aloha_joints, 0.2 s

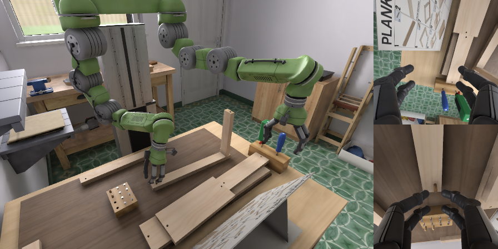R joints -26 -24 47 78 33 -136 78, 392 -129 78, 2 -31 -95, 99 -9 5, 23, tips 18 -20 147, 18 19 147, -18 19 147, -18 -19 147. L joints 5 61 23 17 43 -124 50, 706 254 289, 0 0 -100, -98 -21 0, 89, tips 18 52 147, 18 -52 147, -18 -52 147, -18 52 147. Torso joints 806. Base. Camera 963 -342 700, -70 49 -52, 58 82 -1
[0.088, 1.056, 0.394, 0.293, 0.749, -2.158, 0.869, 0.70, 0.018, 0.052, 0.147, 0.018, -0.052, 0.147, -0.018, -0.052, 0.147, -0.018, 0.052, 0.147, -0.447, -0.415, 0.813, 1.358, 0.584, -2.369, 1.364, 0.18, 0.018, -0.020, 0.147, 0.018, 0.019, 0.147, -0.018, 0.019, 0.147, -0.018, -0.019, 0.147, 0.806, 0.000, 0.000, 0.000]

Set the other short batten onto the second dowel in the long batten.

[0.088, 1.057, 0.393, 0.293, 0.748, -2.158, 0.869, 0.71, 0.018, 0.053, 0.147, 0.018, -0.052, 0.147, -0.018, -0.052, 0.147, -0.018, 0.053, 0.147, -0.389, -0.442, 0.888, 1.397, 0.664, -2.468, 1.250, 0.42, 0.018, -0.036, 0.147, 0.018, 0.036, 0.147, -0.018, 0.036, 0.147, -0.018, -0.036, 0.147, 0.806, 0.000, 0.000, 0.000]
